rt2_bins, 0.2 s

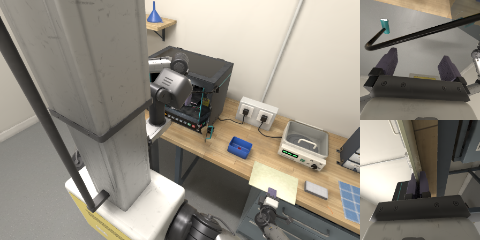R 508 -432 6, 100 5 -1, -1 0 -100, 5. L 487 123 367, 0 0 -100, 0 -100 0, 94. Base. Camera -183 -264 897, 66 37 -65, 52 -86 5

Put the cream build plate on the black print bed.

0 126 128 134 128 128 128 255 128 128 132 128 128 128 0 128 128 128
